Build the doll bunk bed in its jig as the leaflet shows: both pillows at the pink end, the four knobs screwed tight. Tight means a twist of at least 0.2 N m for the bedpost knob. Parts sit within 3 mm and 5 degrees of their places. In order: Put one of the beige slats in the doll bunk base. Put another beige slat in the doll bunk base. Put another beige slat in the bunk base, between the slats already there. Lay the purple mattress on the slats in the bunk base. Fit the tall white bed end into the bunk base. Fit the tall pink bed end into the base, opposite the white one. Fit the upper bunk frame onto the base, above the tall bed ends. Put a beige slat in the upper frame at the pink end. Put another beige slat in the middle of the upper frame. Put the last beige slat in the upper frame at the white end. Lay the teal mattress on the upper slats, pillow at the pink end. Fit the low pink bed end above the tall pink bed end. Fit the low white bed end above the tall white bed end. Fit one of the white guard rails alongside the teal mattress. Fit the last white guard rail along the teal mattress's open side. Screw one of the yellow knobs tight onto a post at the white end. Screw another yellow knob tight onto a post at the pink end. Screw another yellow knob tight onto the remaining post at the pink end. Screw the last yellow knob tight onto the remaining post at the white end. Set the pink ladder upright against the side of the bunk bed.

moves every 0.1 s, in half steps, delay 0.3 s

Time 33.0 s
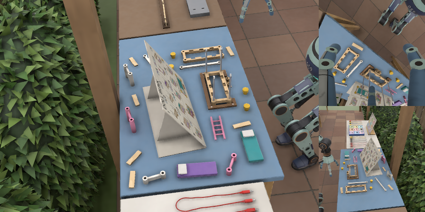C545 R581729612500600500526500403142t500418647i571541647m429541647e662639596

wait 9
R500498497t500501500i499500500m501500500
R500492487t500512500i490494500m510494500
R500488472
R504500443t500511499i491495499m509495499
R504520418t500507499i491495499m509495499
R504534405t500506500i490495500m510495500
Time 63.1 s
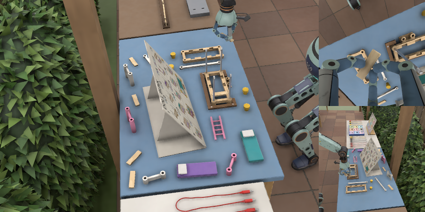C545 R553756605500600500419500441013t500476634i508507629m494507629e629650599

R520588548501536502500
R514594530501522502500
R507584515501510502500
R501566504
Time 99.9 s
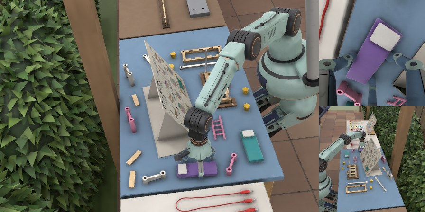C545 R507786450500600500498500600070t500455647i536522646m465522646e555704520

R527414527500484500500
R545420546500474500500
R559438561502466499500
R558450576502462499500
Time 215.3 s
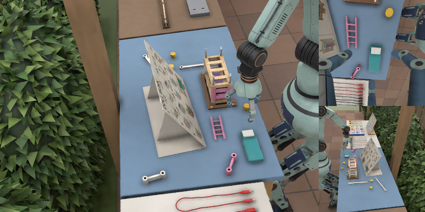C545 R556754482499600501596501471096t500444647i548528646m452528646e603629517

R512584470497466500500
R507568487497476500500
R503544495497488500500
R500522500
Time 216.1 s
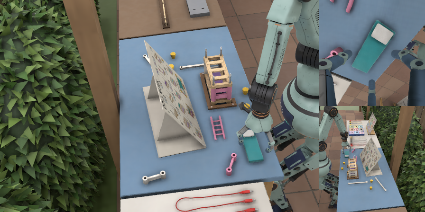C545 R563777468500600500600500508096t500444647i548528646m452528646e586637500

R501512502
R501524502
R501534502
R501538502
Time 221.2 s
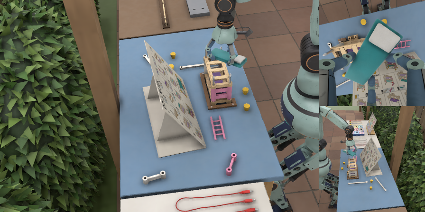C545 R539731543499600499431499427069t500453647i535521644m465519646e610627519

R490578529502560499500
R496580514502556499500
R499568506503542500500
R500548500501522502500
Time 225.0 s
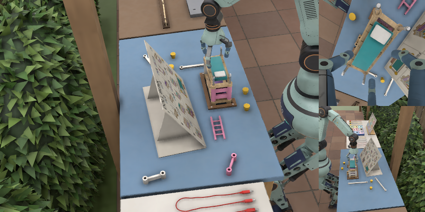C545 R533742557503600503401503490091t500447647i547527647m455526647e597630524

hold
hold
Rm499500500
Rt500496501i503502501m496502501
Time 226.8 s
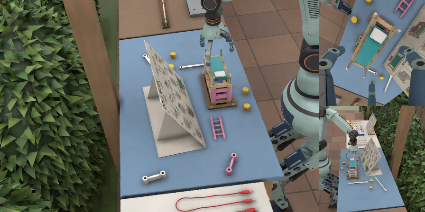C545 R533736552504600503400504492124t500430647i561535647m440535647e600629522

R505518394497512500500t500506500i489494500m511494500
R505520391496514498500t500507500i490494500m510494500
R504520392496514498500t500508500i490494500m510494500
R504520392497512500500t500508500i490494500m510494500
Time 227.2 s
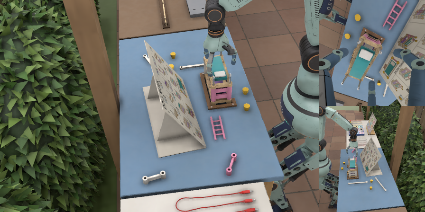C545 R534739531504600503400504501102t500437647i549528647m451528647e604628520

R505520391497512500500t500509500i490494500m510494500
R504520392496514498500t500509500i490494500m510494500
R502520391496514498500t500509500i490494500m510494500
R504520392496514498500t500512500i489494500m511494500
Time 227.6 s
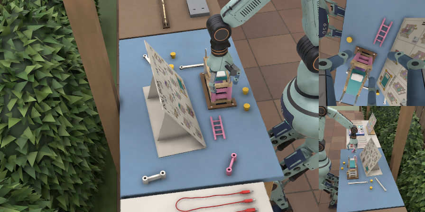C545 R534743508505600502401505511077t500447647i537522647m463522647e601629519

R504520392496512498500t500512500i490494500m510494500
R504520392496512498500t500512500i495497500m505497500
R505524394496514498500t500512500i496498500m504498500
R505528394497514500500t500506500m501499500
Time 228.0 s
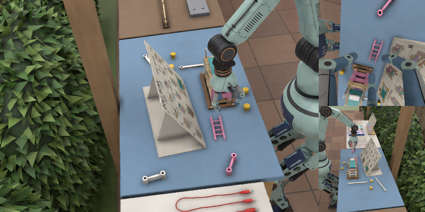C545 R535747485507600501402507521050t500460647i526515647m474515647e593632514

R504540399497514500500t500505498i489494496m510494496
R502556409496514498500t500505500i499499500m501500500
R501574428496512498500t500507498i492495497m508496497
R499582454497512500500t500513495i487492493m514492493
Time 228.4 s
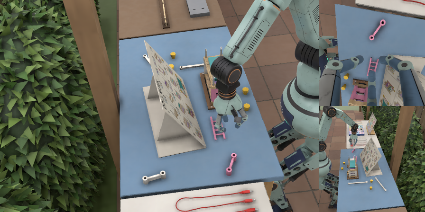C545 R536752465507600500405507529038t500471647i522513647m478513647e587635507

R501576476497510500500t500500501i504502501m497502501
R501556492
R500532500
Ri505503502
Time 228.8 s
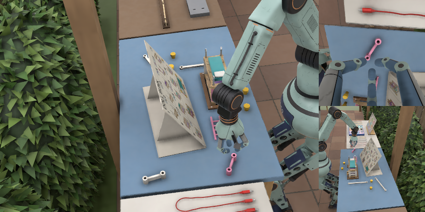C545 R536769451508600498408509539013t500481643i511506642m490506642e576644494

R500502500
hold
hold
R499510498
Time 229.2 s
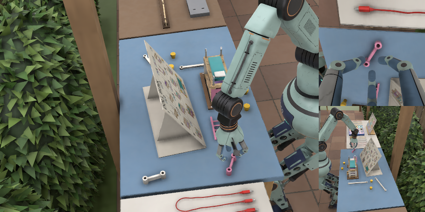C545 R536773451508600497408509539033t500475647i521512647m479512646e574646493

R499522496
R498536494
R499546496
R499544498
R500532500
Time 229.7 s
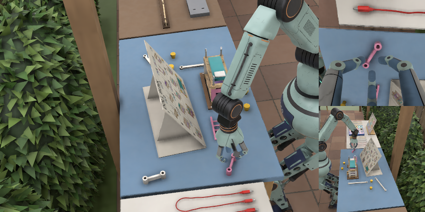C545 R536776451508600497408509539033t500475647i522512647m479512646e573647492

R500518500
hold
hold
Rt500502500i499500500
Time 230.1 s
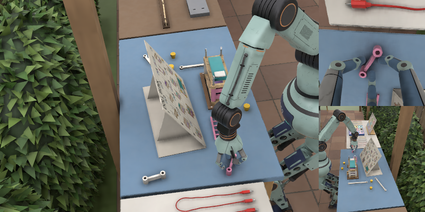C545 R536784450508600497408509539033t500475647i522512647m479513646e569652488

Rt500505500i496498500m503498500
Rt500505500
Rt500505500i496497500m504498500
Rt500505500i495497500m504498500
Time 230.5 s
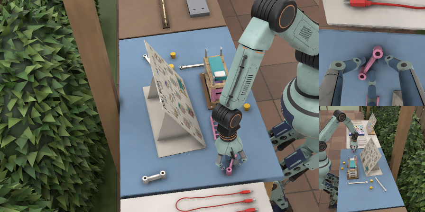C545 R536785450508600497408509539031t500477647i521512647m479512646e568652488

Rt500505500m504498500
Rt500505500i495498500m504498500
Rt500505500i495497500m504497500
Rt500505500i495497500m504497500
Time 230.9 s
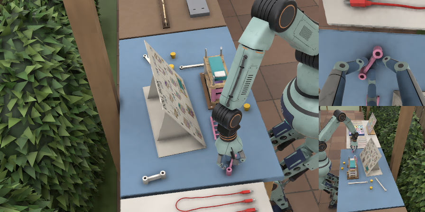C545 R536785450508600497408509539020t500483647i515509647m484510646e568652488

Rt500501499i499499499m504497500
Rt500500499i500500499m504497500
Rm505497500
Rm505496500
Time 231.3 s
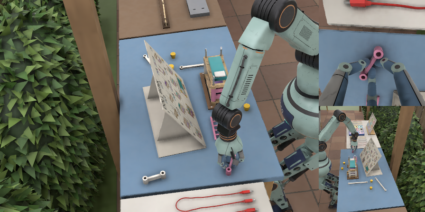C545 R536785450508600497408509539012t500486648i512508647m487508647e568652488

Rt500505498i495496498m504497497
Rt500511495i489493494m509494493
Rt500515492i484490490m513491489
Ri488491492m511490491
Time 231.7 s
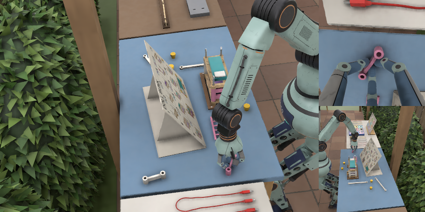C545 R536785450508600497408509539010t500485647i512507646m491506648e568652488

R501494502t500514493i491491494m509490493
R500486503
R500478513500506500500i492491494
R503470526500512500500
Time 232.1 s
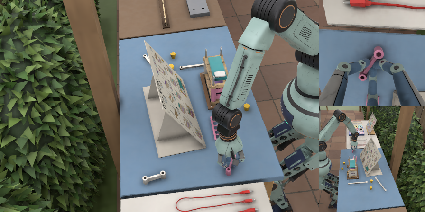C545 R536785450508600497408509539004t500487646i507506644m494506645e568652488

R506460546500518500500m508489493
R508452568500526500500
R509450582500532500500i493490494m508488493
R510450589500534500500
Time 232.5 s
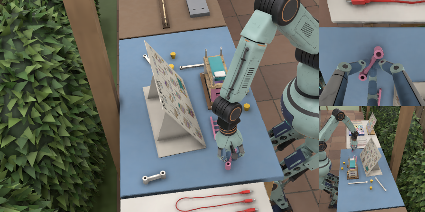C545 R536779454508600496411509544004t500487646i506506644m494506645e571649491

R509452592502536499500
R509454592502534499500m507488494
R509452592502534499500
R511452594502536499500
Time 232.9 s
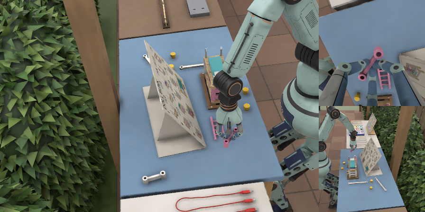C545 R538768472506600494424509564004t500487646i507506644m494505645e580639504

R512452595502536499500i494490495m506488494
R511454591502534499500
R509452592502534499500
R511452594503534498500
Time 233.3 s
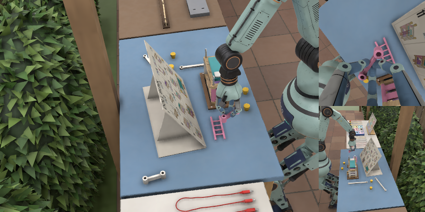C545 R541757495504600492446509584004t500486647i507505644m494505645e596631517

R509452592503534498500
R509454592502534499500t500515492i495490495m505487494
R508460591502534499500
R507468586503530498500
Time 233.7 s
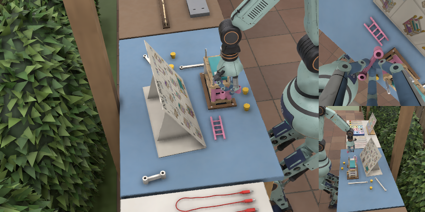C545 R543746514503600491470510595004t500486647i507505645m494505645e608628520

R507484566504522499500
R504504540i496489495m504488494
R499510518502504499500
hold
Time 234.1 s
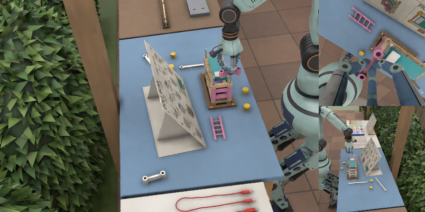C545 R546740532501600491491509599004t500486647i507505645m494505645e614627518

hold
hold
R486502498501498502500
R470504498501498504500t500516492i497489496m504488495
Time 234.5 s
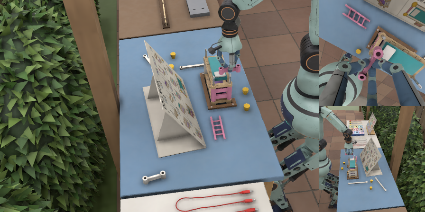C545 R545741534501600491493509599004t500486647i507505645m494505645e612627518

R463504496501498504500
R466504496501498504500
R480506498
R494506499
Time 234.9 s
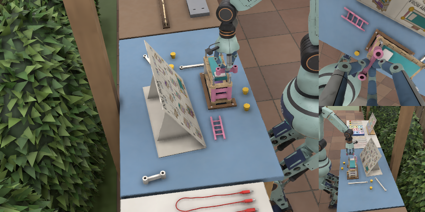C545 R541741534500600492492508599004t500486647i507505645m494505645e609628519

R500510500
R500514500
R500516500
R500514500t500517491
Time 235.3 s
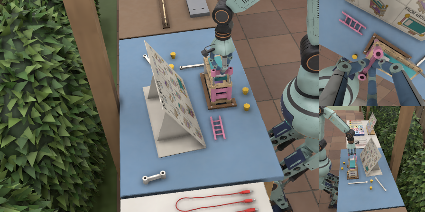C545 R538743533498600492491508599004t500486647i507505645m494505645e606628520

R500512500
R500512500
hold
hold
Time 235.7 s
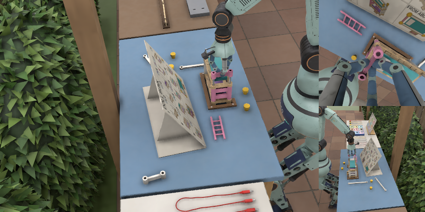C545 R538746533498600492491508599004t500486647i507505645m494505645e604628520

hold
R500512500
R500524500
R500530500
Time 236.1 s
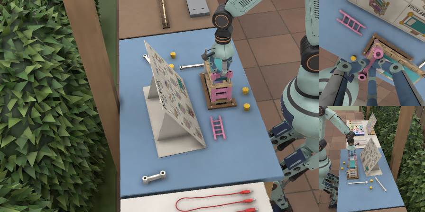C545 R538747533498600492491508599004t500486647i507505645m494505645e604629521

R500530500
R500524500
R500516500
R500508500
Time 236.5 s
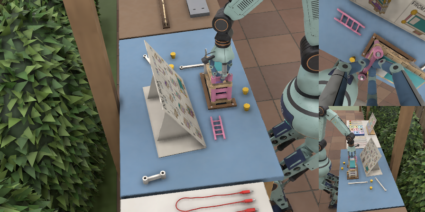C545 R538752533498600492491508599004t500486647i507505645m494505645e601629521

hold
hold
Rt500499498i502501500m498501500
Rt500496499i504502500m496502500
